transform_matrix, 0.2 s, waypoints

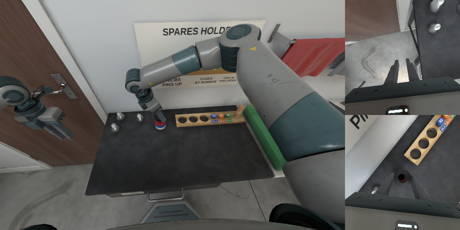R 578 32 890, 16 -27 -95, -86 -51 0, 59. L 467 446 913, 1 -1 -100, -4 -100 1, 26. Base. Head -4 50. Camera 132 -2 1424, 64 -5 -77, -7 -100 0
right matrix: 0.484 -0.861 0.157 0.578 -0.819 -0.509 -0.266 0.032 0.309 0.001 -0.951 0.890; gripper: 0.059
left matrix: 0.999 -0.040 0.011 0.467 -0.040 -0.999 -0.012 0.446 0.011 0.012 -1.000 0.913; gripper: 0.026
base: 0.000 0.000 0.000
head: -0.069 0.871

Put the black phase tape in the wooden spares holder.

right matrix: 0.483 -0.862 0.157 0.578 -0.819 -0.508 -0.267 0.015 0.309 0.000 -0.951 0.905; gripper: 0.055
left matrix: 0.999 -0.040 0.011 0.467 -0.040 -0.999 -0.012 0.446 0.011 0.011 -1.000 0.913
